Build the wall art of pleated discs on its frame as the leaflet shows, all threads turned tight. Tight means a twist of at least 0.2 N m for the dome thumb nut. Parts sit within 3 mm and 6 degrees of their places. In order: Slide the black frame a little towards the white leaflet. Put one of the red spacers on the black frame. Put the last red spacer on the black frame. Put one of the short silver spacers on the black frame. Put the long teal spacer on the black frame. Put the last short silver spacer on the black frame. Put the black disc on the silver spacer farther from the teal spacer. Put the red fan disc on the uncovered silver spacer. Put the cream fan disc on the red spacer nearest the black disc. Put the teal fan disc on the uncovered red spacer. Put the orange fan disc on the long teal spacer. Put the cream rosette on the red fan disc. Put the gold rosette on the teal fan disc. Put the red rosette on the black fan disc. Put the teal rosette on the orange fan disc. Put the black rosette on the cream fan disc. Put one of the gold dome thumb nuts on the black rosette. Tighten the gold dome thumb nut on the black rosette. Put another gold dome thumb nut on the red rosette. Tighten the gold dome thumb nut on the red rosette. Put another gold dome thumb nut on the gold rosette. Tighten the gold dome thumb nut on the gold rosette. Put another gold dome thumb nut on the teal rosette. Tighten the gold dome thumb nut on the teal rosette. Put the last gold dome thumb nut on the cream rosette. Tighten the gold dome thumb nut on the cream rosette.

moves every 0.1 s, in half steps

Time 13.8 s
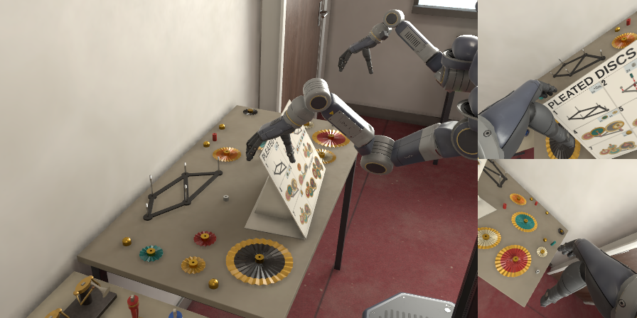C530 R618669710500600500404500529096t515488623i521606624m504606625r487607622l472604602e696661670 L523675548500600500596500471096t515512623i521394624m504394625r487393622l472396602e601676550

R501498497 L501498497
hold
Ri501500500r500489501l500498501
Ri502500500m501500500r500458494l502476507 L503500496
Ri502500500m502500500r502437467l506446496
Rm502500500r503450448l507439468
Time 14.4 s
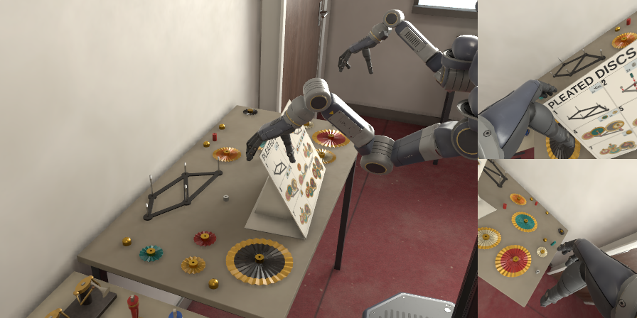C530 R618669710500600500404500528096t515488623i523605624m505606625r488562613l474576609e696661670 L523675548500600500596500471096t515512623i521394624m504394625r487393622l472396602e601676550

Rl505462455
Rl501489465
Rl500500486
Rr500501495l501500495
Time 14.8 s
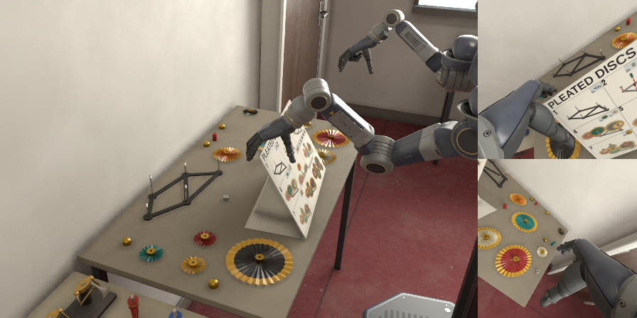C530 R618669710500600500404500528096t515488623i523606624m506606625r490540571l478538563e696661670 L523675548500600500596500471096t515512623i521394624m504394625r487393622l472396602e601676550

R503494496l501501497 L501494497
R503480496l500501497e498482501 L501482497e500482500
R501464497r500500499l500501499e498466501 L501466497e502466499
R501452497e498456501 L501454497e500456500
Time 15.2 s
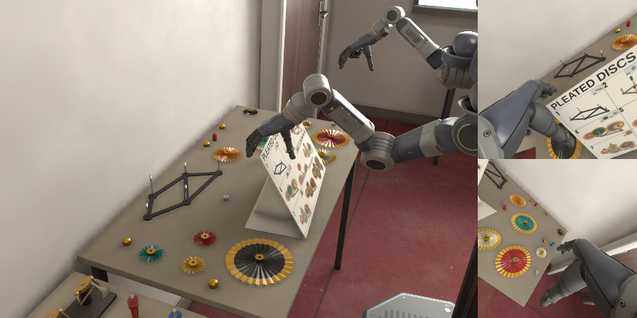C530 R618664710500600500404500529096t515488623i523606624m506606625r490541566l479539560e696657670 L522671548500600500596500471096t515512623i521394624m504394625r487393622l472396602e600672550

R503446496e497452504 L503446496e496452502
R501448497e497454504 L503448496e496452502
R501456497e496458502 L501456497e498458501
R501460497e498462501 L501462497e500462500
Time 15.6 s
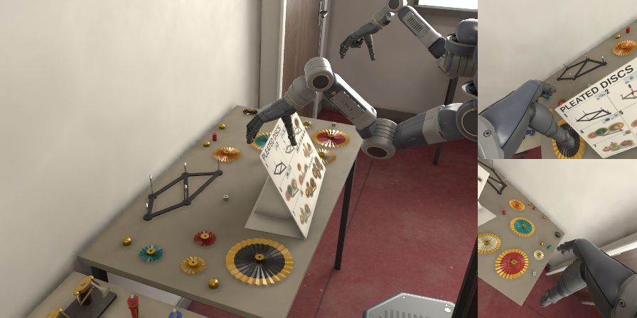C530 R618654710500600500404500528096t515488623i523606624m506606625r490540566l479539560e696647670 L523660548500600500596500471096t515512623i521394624m504394625r487393622l472396602e600662551

R502460499e498462501 L501462497e500462500
R503462496e500462500 L501464497e502464499
R503472496e501468497 L502474499e505468497
L504488498e506484499
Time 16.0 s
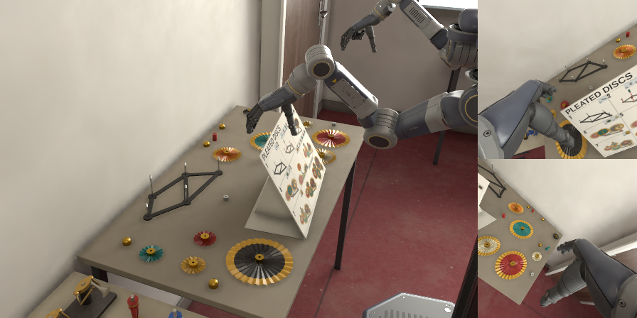C530 R618646710500600500404500529096t515488623i523606624m506606625r490540566l479539560e696639670 L523653548500600500596500471096t515512623i521394624m504394625r487393622l472396602e600654550

R501496497
hold
hold
L500498496
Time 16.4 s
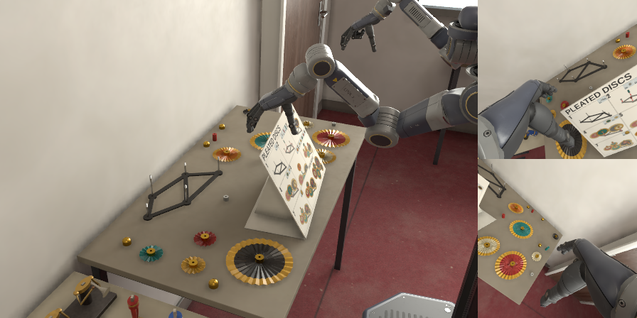C530 R618646710500600500404500528096t515488623i523606624m506606625r490540566l479539560e696638670 L523652548500600500596500471096t515512623i521394624m504394625r487393622l472396602e601653550

hold
L500496496
L496490493502498504500
L490484485503494505500e489502487
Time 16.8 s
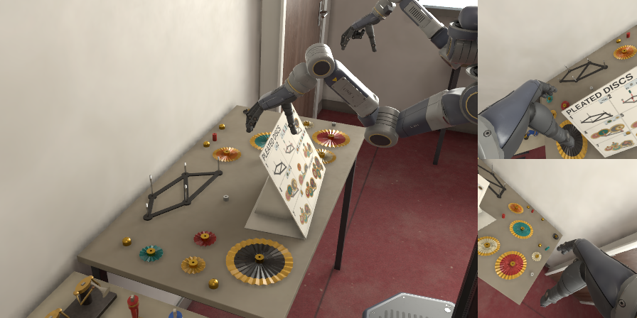C530 R618646710500600500404500528096t515488623i523606624m506606625r490540566l479539560e696638670 L522652548499600500596501472096t515512623i521394624m504394625r487393622l472396602e600653550

L487476478502492508500e481504478
L481470471503490510500e476502474
L479462466503488512500e473502468
L476456460504486513500e470502461
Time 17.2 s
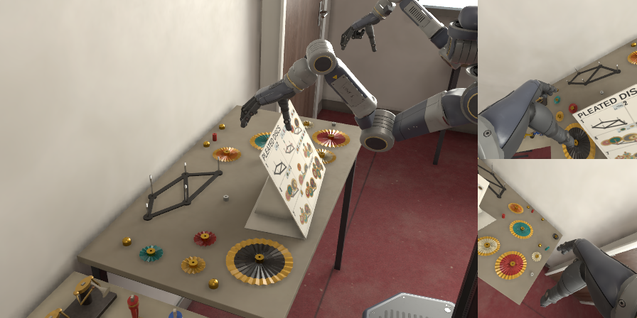C530 R618646710500600500404500528096t515488623i523606624m506606625r490540566l479539560e696638670 L518646543493600501597507478096t515512623i521394624m504394625r487393622l472396602e595654544

L474454457503486516500e467504456
L475452454504484518500e466504448
L478450451504482518500e466504439
L478450446503482519500e466504430
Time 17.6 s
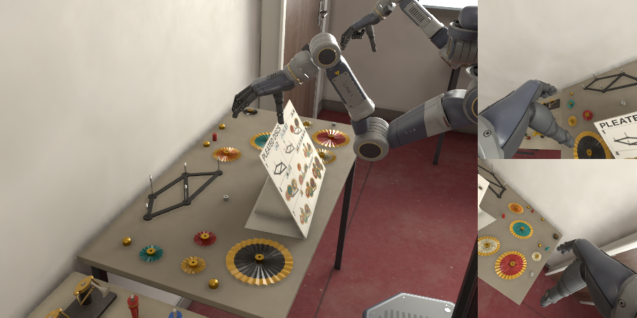C530 R618646710500600500404500528096t515488623i523606624m506606625r490540566l479539560e696638670 L512636534481598502598519490096t515512623i521394624m504394625r487393622l472396602e588654533

L482454444502484517500e468504425
L485460443502484517500e473502417
L488466444501482515500e479502412
L490476443500482513500e486502407
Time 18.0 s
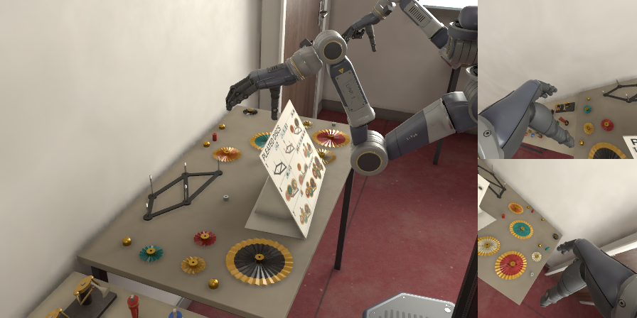C530 R618646710500600500404500528096t515488623i523606624m506606625r490540566l479539560e696638670 L507626521467594499594533505096t515512623i521394624m504394625r487393622l472396602e581655515

L492488442501484511500e492502402
L496498442500484509500e500500400
L501510442498484505500e507498401
L504524440500484500500e516498401
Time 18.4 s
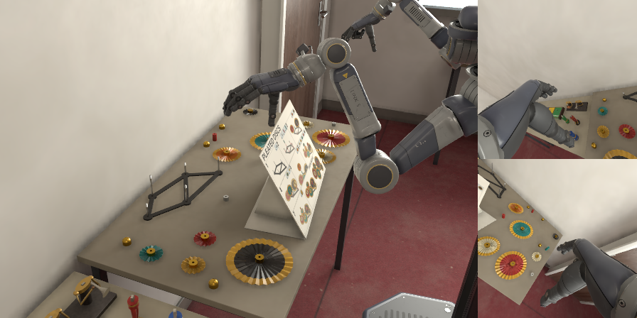C530 R618646710500600500404500528096t515488623i523606624m506606625r490540566l479539560e696638670 L505625509461592493590539516096t515512623i521394624m504394625r487393622l472396602e581655493

L506536439501484497500e525498401
L509548437502484495500e532496406
L516560437503482492500e541496411
L522568436504482489500e546496417
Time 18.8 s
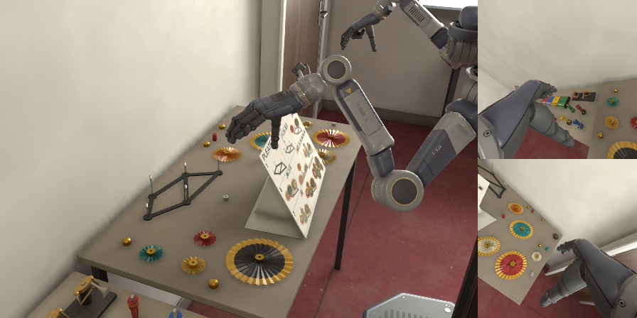C530 R618646710500600500404500528096t515488623i523606624m506606625r490540566l479539560e696638670 L507636495466593490589536529096t515512623i521394624m504394625r487393622l472396602e589654472

L528576435505482487500e550496424
L534580437506482486500e553496432
L537580439508482485500e554494438
L543580443509482482500e554494447
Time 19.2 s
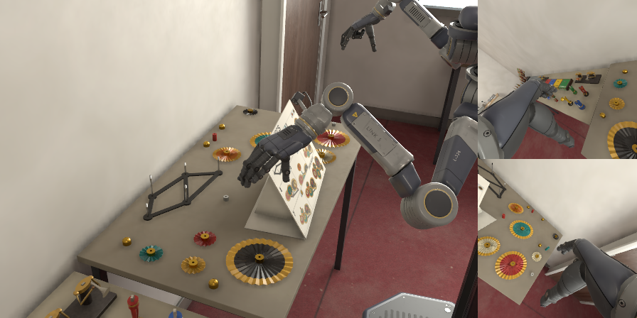C530 R618646710500600500404500528096t515488623i523606624m506606625r490540566l479539560e696638670 L514654482477597490587525542096t515512623i521394624m504394625r487393622l472396602e601654456

L548578448509482482500e553494454
L550574451508482485500e552494461
L548568457508482485500e547494468
L547560464509484487500e541494475
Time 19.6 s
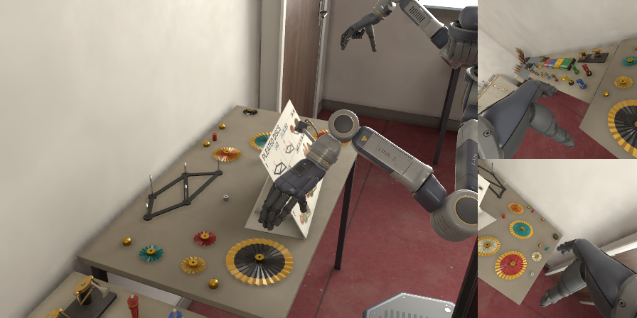C530 R618646710500600500404500528096t515488623i523606624m506606625r490540566l479539560e696638670 L525670471490599494582511555096t515512623i521394624m504394625r487393622l472396602e613653447

L543552470507486488500e537496480
L540542476506488490500e530496483
L531532482505490491500e522496487
L522524487504492494500e514496493
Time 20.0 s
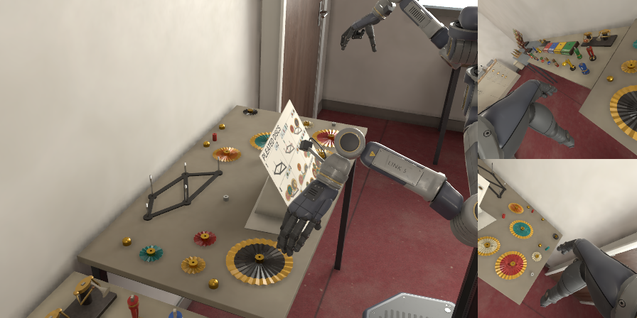C530 R618646710500600500404500528096t515488623i523606624m506606625r490540566l479539560e696638670 L534680466498600499577502563096t515512623i521394624m504394625r487393622l472396602e620652443

L515514490503496496500e509496496
L509506496
hold
hold
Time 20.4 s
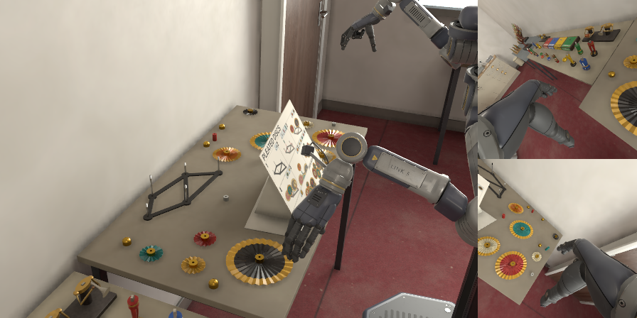C530 R618646710500600500404500528096t515488623i523606624m506606625r490540566l479539560e696638670 L536683465500600500576500565096t515512623i521394624m504394625r487393622l472396602e622652443

hold
hold
L501498497
L503498496
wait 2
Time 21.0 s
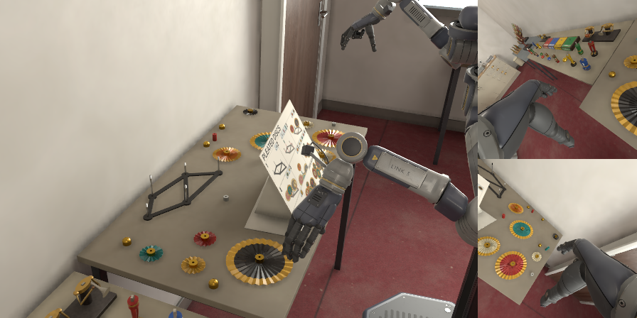C530 R618646710500600500404500528096t515488623i523606624m506606625r490540566l479539560e696638670 L536682465500600500576500565096t515512623i521394624m504394625r487393622l472396602e622652443

R503482496t500502501i500497501m500498500
R503460492501500502500t500510501i500487501m500490500
R500442478t500511501i500486501m500488500
R498432459t500514501i501489500m500488500
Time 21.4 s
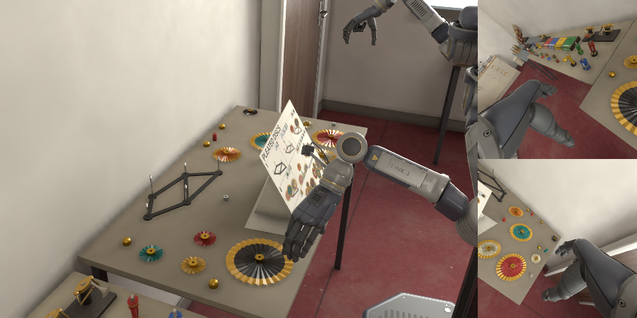C530 R618637707500600500404499529081t515498624i523592626m506596625r490540566l479539560e696635671 L536682465500600500576500565096t515512623i521394624m504394625r487393622l472396602e622652443

R497432435t500512500i501490500m500488500e501464511
R494440416t500512500i500489500m500488500e504468507
R493454403t500512500i500489500m500488500e496476506
R490466398t500511500i500490500m500488500e492482506
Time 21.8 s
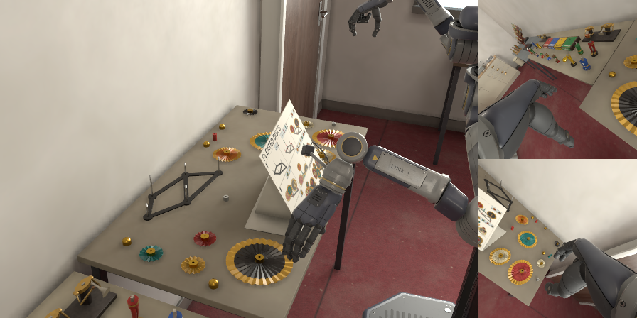C530 R616625688500600501404499529052t515513625i524579626m506581625r490540566l479539560e696628673 L536682465500600500576500565096t515512623i521394624m504394625r487393622l472396602e622652443

R486476398t500508500i500495500m500495500e488484508
R482484395498498501500t500502500i500496500m500495500e482480509
R479490394499496498500t500498500i500499500m500499500e475476512
R478492395500496500500t500504499i500496499m500496499r500500499l500500499e487454511
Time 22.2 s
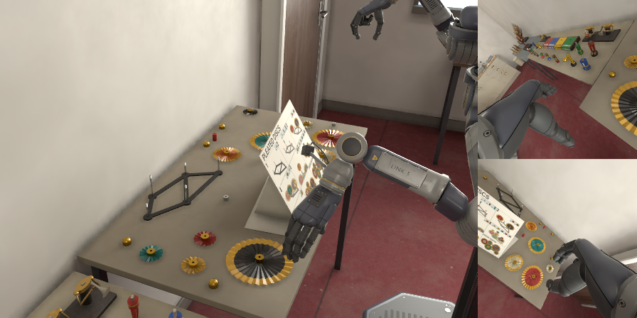C530 R611622665500600501404500527043t515517625i524574626m506575625r490540566l479539560e692624675 L536682465500600500576500565096t515512623i521394624m504394625r487393622l472396602e622652443

R476494396498496501500t500503500i500499500m500499500r500499500e483446511
R474498397497496499500t500505500i500498500m500498500r500500499
R468500398498494501500t499500500i500501500m500501500r499500500
R464502400498494501500t500499500i500501500r499500500
